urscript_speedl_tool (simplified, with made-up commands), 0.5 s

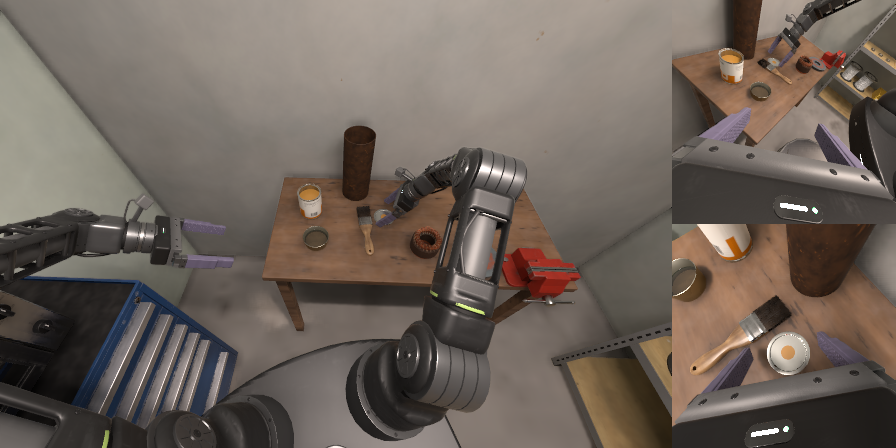R 181 759 631, -47 87 17, 36 0 93, 110. L -277 547 349, 76 59 26, 43 -17 -88, 110. Camera 794, 0 80 60, 100 0 0

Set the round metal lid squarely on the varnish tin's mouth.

right: speedl(in_tool([-0.010, 0.003, 0.013, 0.01, -0.02, -0.02]), a=5)
right: rq_move(26)
left: speedl(in_tool([0.000, 0.000, 0.000, 0.00, 0.00, 0.00]), a=5)
left: rq_move(0)
